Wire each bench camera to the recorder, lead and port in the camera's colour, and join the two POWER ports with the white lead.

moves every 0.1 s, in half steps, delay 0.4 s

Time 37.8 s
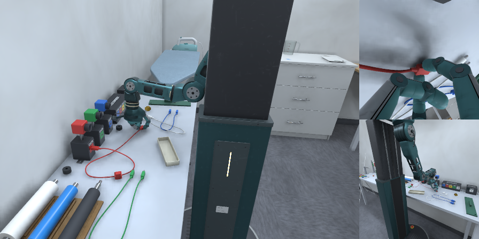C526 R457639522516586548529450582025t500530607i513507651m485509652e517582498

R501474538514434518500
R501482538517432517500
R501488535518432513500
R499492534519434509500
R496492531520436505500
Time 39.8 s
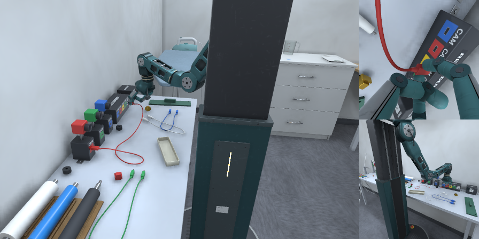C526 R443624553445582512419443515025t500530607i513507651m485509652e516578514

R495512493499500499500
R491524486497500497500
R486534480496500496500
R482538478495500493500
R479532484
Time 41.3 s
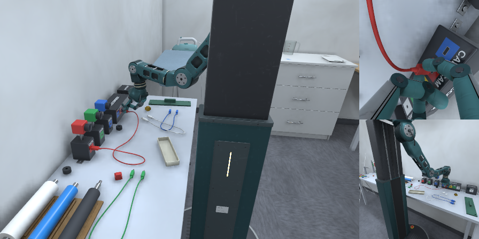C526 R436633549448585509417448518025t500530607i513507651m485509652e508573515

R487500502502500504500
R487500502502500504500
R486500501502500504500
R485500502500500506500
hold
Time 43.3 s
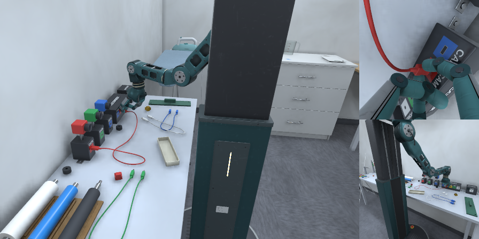C526 R434633549450586509416449518024t500530607i512507651m485509652e506571516

hold
hold
hold
R485500502500500503500
R485502502502500504500
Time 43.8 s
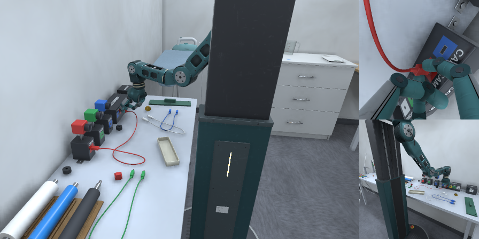C526 R434633549447584509417446518024t500530607i512507651m485509652e507572515

hold
R483498504500498497500
R480496504498498487500
R480496504499500489500
hold
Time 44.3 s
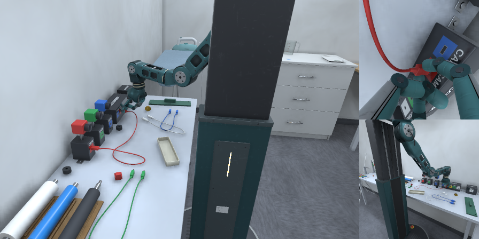C526 R434633549447584510418446518024t500530607i512507651m485509652e508573515

R485504502502500513500
R485508502503500524500
hold
R483502504500498506500
R480496504500498492500
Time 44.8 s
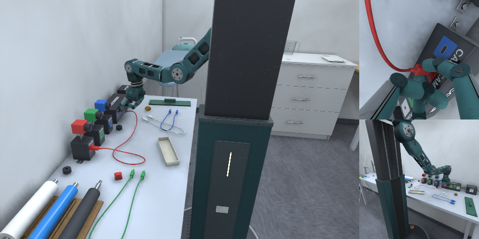C526 R434633549452587509415451518024t500530607i512507651m485509652e505571516

R480494504499500483500
R480498504501500496500
R483504504502500513500
hold
R487500502500500503500
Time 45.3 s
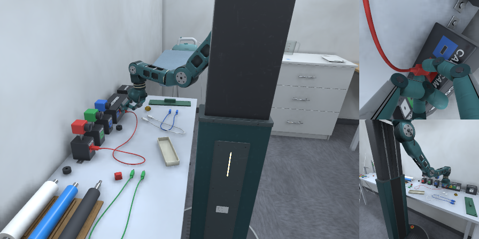C526 R434633549448585509417447518024t500530607i512507651m485509652e506571516

R487498502
hold
hold
hold
hold
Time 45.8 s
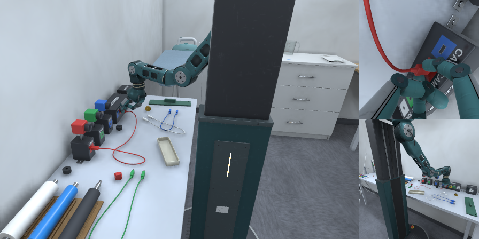C526 R433633549446584509418446518024t500530607i512507651m485509652e507572516

R492500503
R496500502
R501500501
R506500500
R507502501
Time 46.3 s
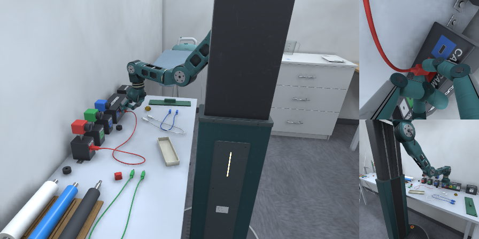C526 R433633549447584509418446518024t500530607i512507651m485509652e507572516

R506502500
hold
hold
Ri500500498m500500499
Ri510506499m493504500
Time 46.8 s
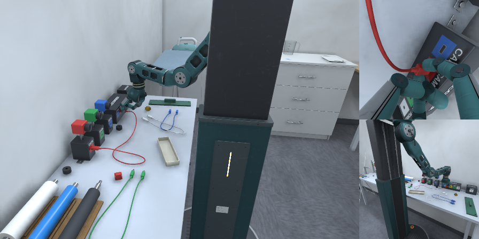C526 R434633549446584509418445518025t500530607i513507651m485509652e509573515

Ri510506498m490506500
Ri510506498m490506500
Ri503502501m498501500
Ri498499502m504498500
Ri496498503
Ri496498502m504498500
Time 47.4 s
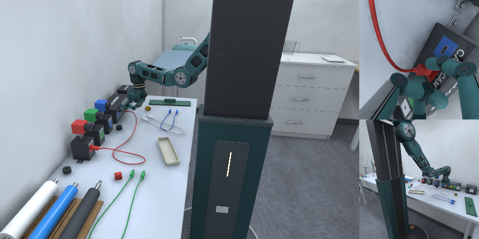C526 R434633549446584510418445518036t500530607i521512650m478513652e509573515

hold
hold
R517484499
R537466498
R556458494503500505500
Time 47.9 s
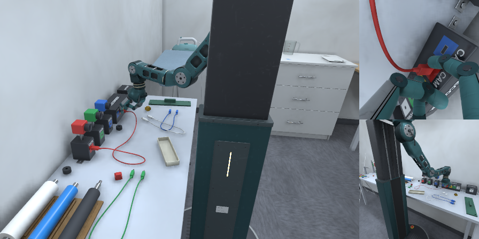C526 R434633549446584510418445518034t500530607i520512652m480511652e509573515

R568456493508502512500
R576460496512514519500
R579462501513528522500
R574474507507546519500
R563488513501554514500
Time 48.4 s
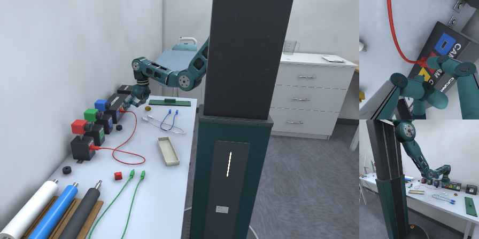C526 R442627548444582511419443517033t500530607i519511653m481511652e519580511

R552520517493550502500
R543546517488538492500
R532554515488522487500
R520548510491508486500
R509528505494500492500
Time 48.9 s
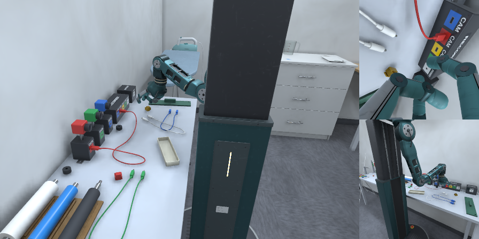C526 R459619550440573533436431533033t500530607i519511653m481511652e534587503

hold
hold
hold
R501516496498500493500
R502532494494502486500
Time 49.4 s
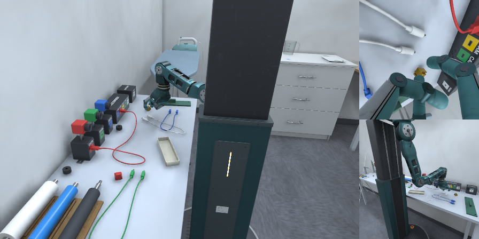C526 R467630553452580536438440550033t500530607i519511653m481511652e536587503

R504542493491502484500
R503540497491502486500
R501534499
R501526499497500497500
R501516499
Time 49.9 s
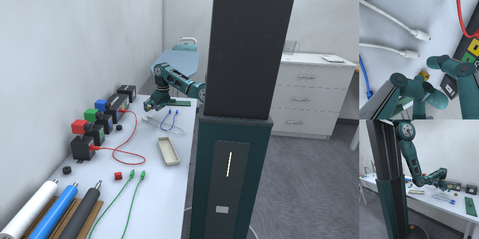C526 R467634553456583535435444551033t500530607i519511653m481511652e534587504

R500510500
hold
hold
R500500500
hold
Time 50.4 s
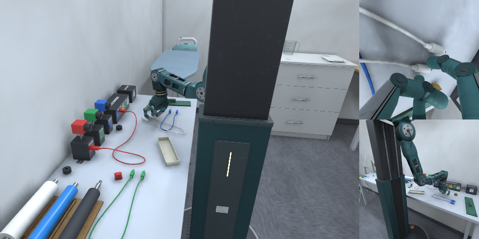C526 R468642552462587531432451554033t500530607i519511653m481511652e532586506

Ri491495500m509495500
Ri487492498m513493499
Ri486492497m513492498
Ri485491495m511494497
Ri484491493m516491493
Rm517490492
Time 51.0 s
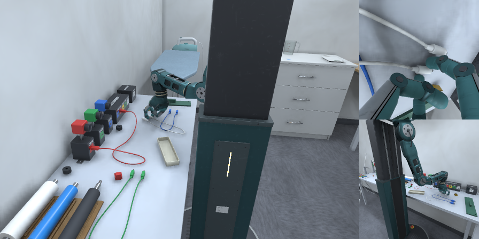C526 R468642552461587531432450554024t500530607i514508653m486508653e532586506

hold
Ri484491492
Rt500500499
hold
hold
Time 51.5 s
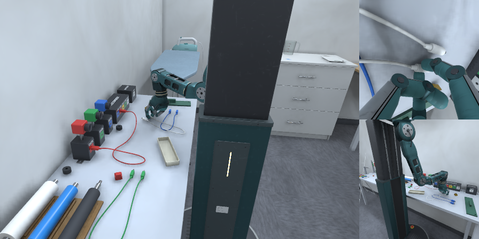C526 R468642552461587531433450554020t500530607i511506654m489506654e532586506

R501480501503502503500
R506456505505506507500
R520444526508526512500
R538450547506548514500
R552464565505564512500
R557478572500570508500
R559496572496570502500
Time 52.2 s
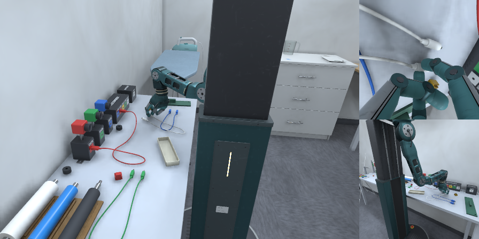C526 R468636553459585535436447555020t500530606i511506655m489506655e534587504

R562508569493566496500
R565520566488562492500
R564526560487558491500
R551536545490544494500
R534542531494528495500
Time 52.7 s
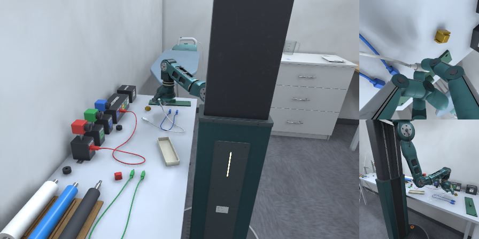C526 R481629568476581553474442577020t500530606i511506655m489506655e536587507

R516538515497514497500
R504528504
R500520500
R500514497
R500506500
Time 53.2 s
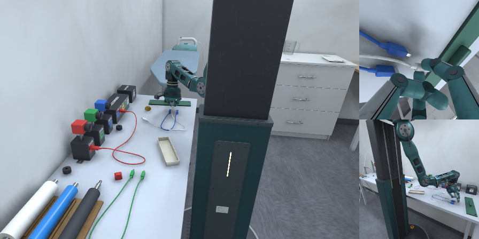C526 R496638582505587549508450586020t500530606i511506655m489506655e534584516

R500506500
hold
hold
Rt500500501i506503500m494503500
Ri509505500m491505500
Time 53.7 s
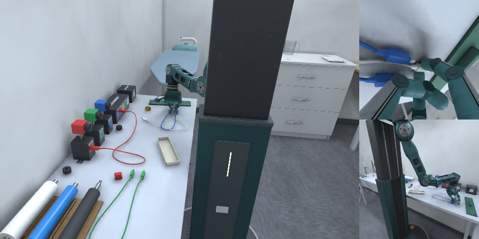C526 R496641582506587550509450586020t500530606i511506655m489506655e534584516

Ri511506500m489506500
Ri510506501m492504501
Ri507504503m501499501
Ri500500503m505497500
Ri490494501m510494500
Ri488493499m513493498
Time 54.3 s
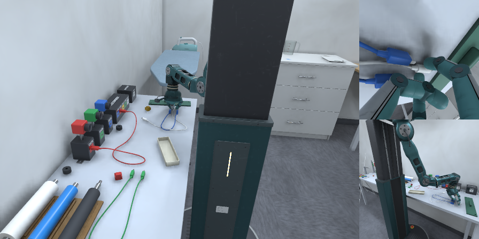C526 R496642582506587549509450586032t500530607i518511654m481511654e534584516

Ri484491496m507496499
Rm501499499
Rm496502500
Rm493504500
Rm492504500
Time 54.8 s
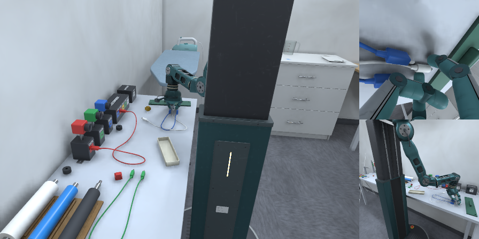C526 R496641582505587550509450586025t500530607i517510658m489506655e534584516

hold
Rm500500501
Rm504498500
R503502497
R502482494
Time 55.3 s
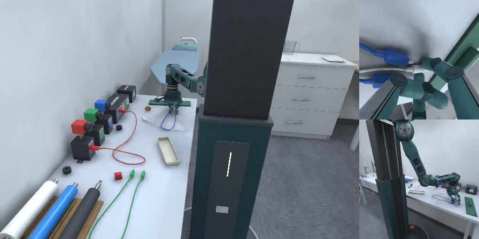C526 R496641582505586550509450586026t500530607i511506656m482510655e534584516

R497460489499502499500m502499500
R481452470501506501500m504498500
R471462448501508501500m503498499
R470476444501510501500m500500498
R476484455501508501500m497502498
